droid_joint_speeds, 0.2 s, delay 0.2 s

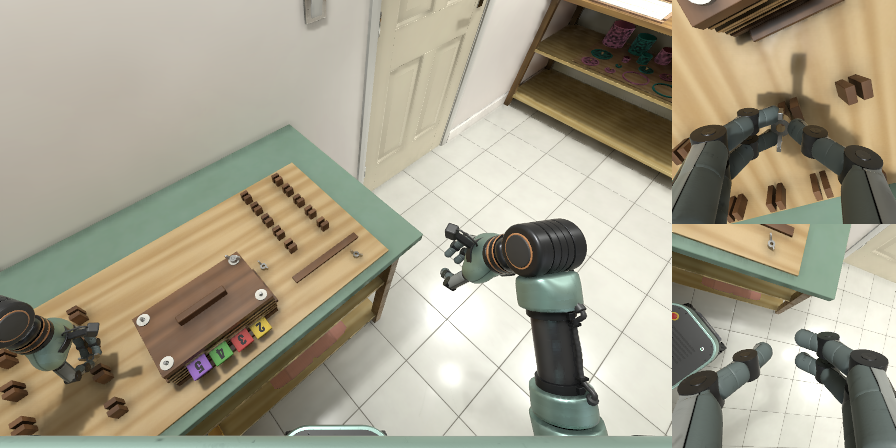R joints -5 11 130 19 -100 42, 440 -225 1066, 39 16 -91, 81 -53 26, 19, tips 0 -19 146, 12 18 147, -12 17 147. L joints -38 73 103 64 -56 31, 295 507 929, 1 1 -100, -96 -27 -1, 6, tips 0 12 144, 12 -11 146, -12 -11 146. Torso joints 890. Base. Head 0 54. Camera 125 2 1641, 58 0 -81, 0 -100 0

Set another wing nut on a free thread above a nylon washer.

[0.00, 0.01, 0.00, 0.00, 0.00, 0.00, 0.85, 0.000, 0.000, 0.000, 0.000, 0.000, 0.000, 0.000, 0.000, 0.000, 0.34, -0.67, 0.62, -0.62, -0.91, -0.35, 1.00, 0.000, 0.000, 0.000, 0.000, 0.000, 0.000, 0.000, 0.000, 0.000, 0.000, 0.000, 0.000, 0.00, 0.00, 0.00]
